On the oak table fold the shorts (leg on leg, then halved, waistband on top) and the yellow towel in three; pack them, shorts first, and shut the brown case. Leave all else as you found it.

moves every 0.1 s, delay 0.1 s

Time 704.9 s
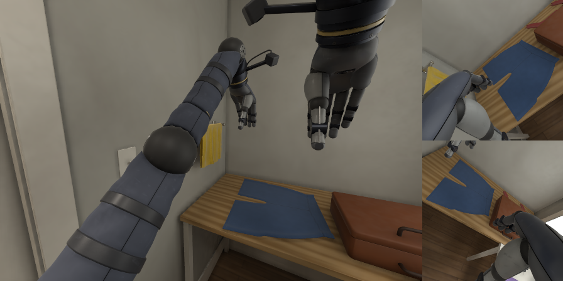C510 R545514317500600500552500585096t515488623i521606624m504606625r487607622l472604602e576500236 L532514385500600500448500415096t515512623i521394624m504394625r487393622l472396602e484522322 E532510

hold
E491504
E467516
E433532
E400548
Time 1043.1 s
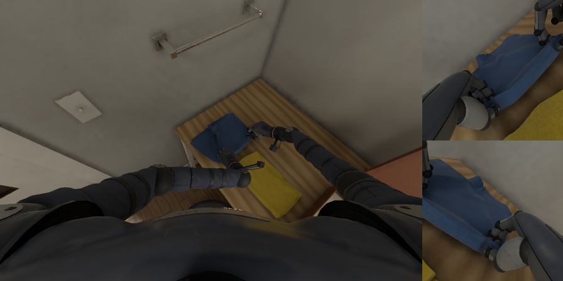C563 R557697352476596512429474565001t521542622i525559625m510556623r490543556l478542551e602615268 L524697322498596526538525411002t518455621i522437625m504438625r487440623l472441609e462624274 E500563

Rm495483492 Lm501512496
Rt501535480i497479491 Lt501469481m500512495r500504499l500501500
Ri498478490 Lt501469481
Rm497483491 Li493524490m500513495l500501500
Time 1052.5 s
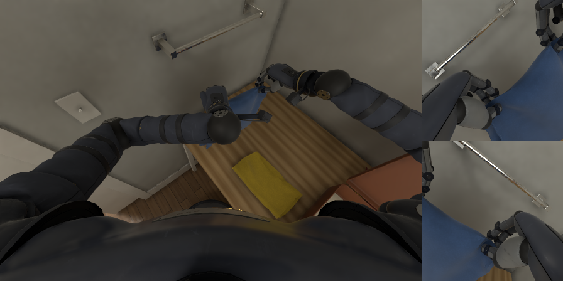C564 R547611355473592529449461577000t524543623i525559626m505552624r490543556l478542551e631579267 L508611334497592538513538409001t521455622i527439626m505439625r488447621l472443609e436602301 E500563

hold
R500499499
hold
hold
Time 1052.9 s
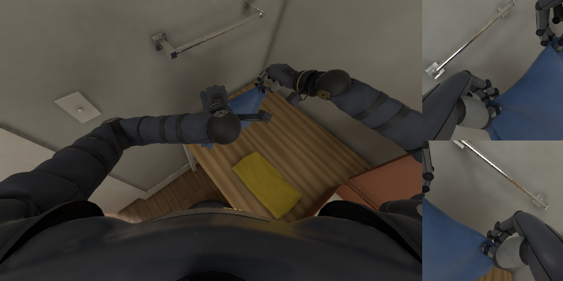C564 R547611355473592529449461577000t524543623i525559626m505552624r490543556l478542551e631579267 L508611334497592538513538409001t521455622i527439626m505439625r488447621l472443609e436602301 E500563

hold
hold
hold
hold
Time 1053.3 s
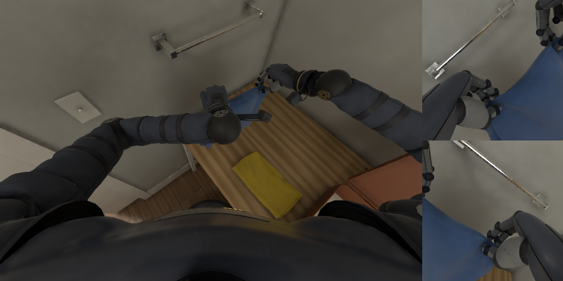C564 R547611355473592529449461577000t524543623i525559626m505552624r490543556l478542551e631579267 L508611334497592538513538409001t521455622i527439626m505439625r488447621l472443609e436602301 E500563

hold
B500500498
B500500492
B500500484
L500499499 B500500476
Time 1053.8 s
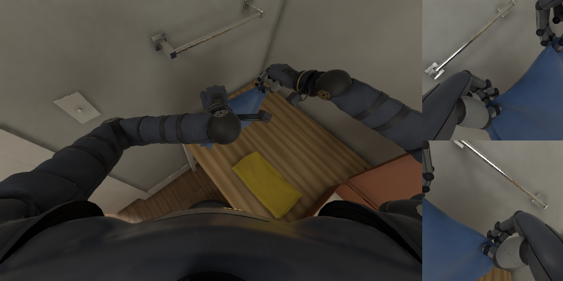C564 R547611355473592529449461577000t524543623i525559626m505552624r490543556l478542551e631579266 L508611334497592538513538409001t521455622i527439626m505439625r488447621l472443609e437602301 E500563

L501499499 B500500468
B500500461
R501499499 B500500454
R501499499 B500500448
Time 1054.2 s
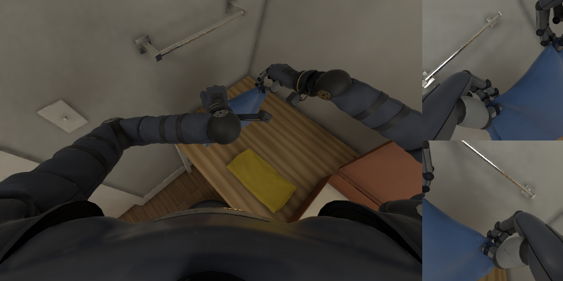C564 R547611355473592529449461577000t524543623i525559626m505552624r490543556l478542551e632579264 L508611334497592538513538409001t521455622i527439626m505439625r488447621l472443609e438602302 E500563

L501499499 B500500442
L501499499500501500500 B500500437
R501499499 B500500432
B500500427
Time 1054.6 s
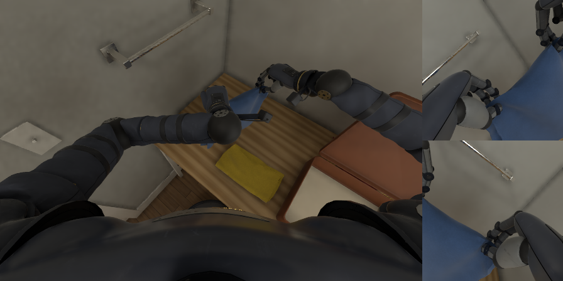C564 R548611355473592529449461577000t524543623i525559626m505552624r490543556l478542551e632579263 L508611334497592538512538408001t521455622i527439626m505439625r488447621l472443609e438602303 E500563

Lr500502499 B500500423
B500500420
B500500417
R500500499i494474488 B500500415
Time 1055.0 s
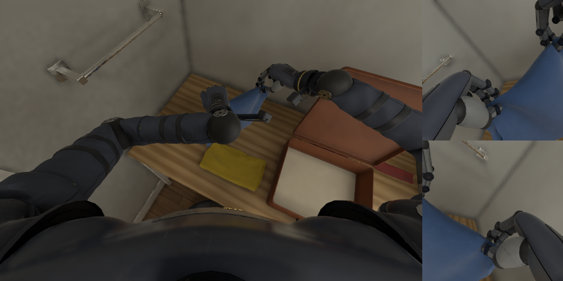C564 R548611355473592529449461577000t524543623i525559626m505552624r490543556l478542551e632579262 L508611334497592538512538408001t522455622i527439626m504439625r487448621l472443609e439602303 E500563

B500500414
B500500414
R500499499 B500500415
L500500499 B500500416
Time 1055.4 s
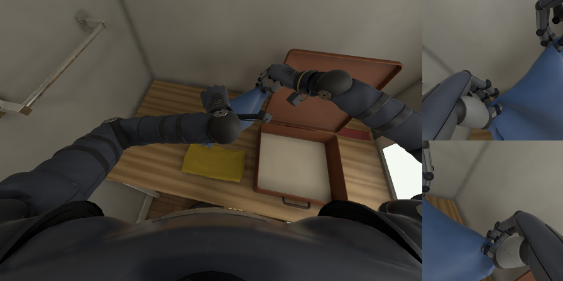C564 R548611355473592529449461577000t524543623i525559626m506552624r490543556l478542551e632579262 L508611334497592538512538408001t522455622i527439626m504440625r487448621l472443609e438602303 E500563

B500500417
L500499499 B500500419
Ll500501500 B500500422
B500500426
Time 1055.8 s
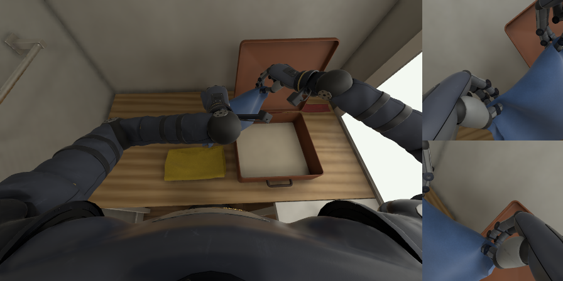C564 R548611355473592529449461576000t524543623i525559626m506552624r490543556l478542551e632579263 L508611334497592538512538408001t522455622i527439626m504440625r488448621l472443609e438602303 E500563

B500500431
Lm500512495 B500500436
B500500441
B500500447
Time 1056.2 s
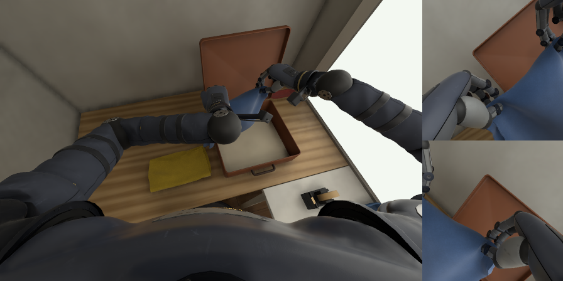C564 R548611355473592529449461576000t524543623i525559626m506552624r490543556l478542551e632579264 L508611334497592538512538408001t522455622i527439626m504440625r488449621l472444609e438602302 E500563

Lt499466479i493525489r501502499 B500500454
R498499500 B500500461
L498500499i496527488r500502499 B500500468
Lm501511495 B500500475
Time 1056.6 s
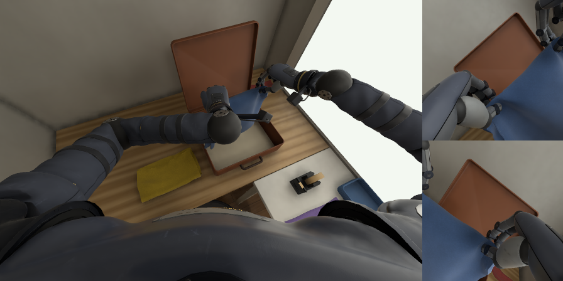C564 R547611355473592529449461576000t523543623i525559626m506552624r490543556l478542551e631579266 L508611334497592538512538408000t521453621i517437626m503442624r488450620l472444609e437602302 E500563

Li503529488 B500500482
L498499500r500501500 B500500490
R499500500 L499499500500499500500
Ll500501500
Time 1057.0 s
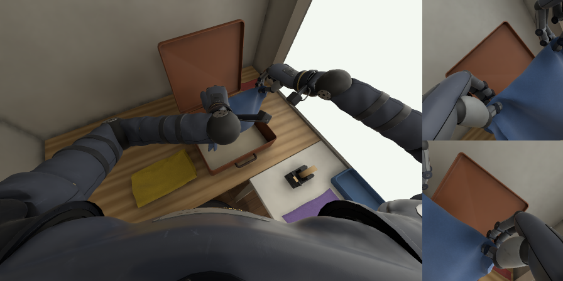C564 R547611355473592529449461576000t523543623i525559626m505552624r490543556l478542551e630579267 L507611334497592538512538408000t523453621i520437626m503442625r488451620l472444609e436602301 E500563

hold
hold
R500499499
hold
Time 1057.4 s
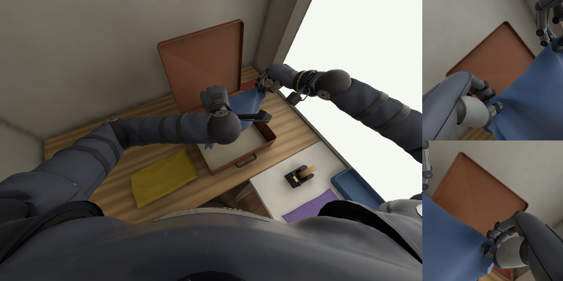C564 R547611355473592529449461577000t524543623i525559626m505552624r490543556l478542551e631579267 L508611334497592538513538408000t523453621i521437626m503442625r488451620l472445609e436602301 E500563

hold
hold
hold
hold
